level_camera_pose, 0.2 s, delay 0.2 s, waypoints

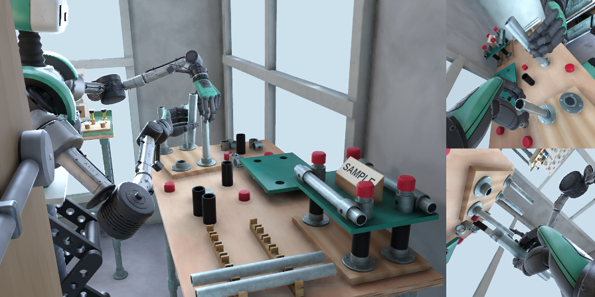R -109 353 1322, 84 2 55, -55 3 83, 17, tips 15 32 124, 21 64 125, 4 64 125, -13 64 122, -27 60 109. L -76 372 1473, -1 100 1, -48 -1 88, 27, tips 15 -26 124, 24 -68 125, 6 -68 125, -9 -40 60, -21 -39 54. Base. Camera 566, -1 32 95, 100 3 0
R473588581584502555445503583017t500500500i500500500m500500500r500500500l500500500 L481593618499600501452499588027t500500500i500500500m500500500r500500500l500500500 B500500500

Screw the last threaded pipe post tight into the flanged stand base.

R472588580584503555445503583003t497525490i500485495m501492497r500496499l500499500 L480593618499600500401499517032t500503500i500497500m501498500r500500504l500500503
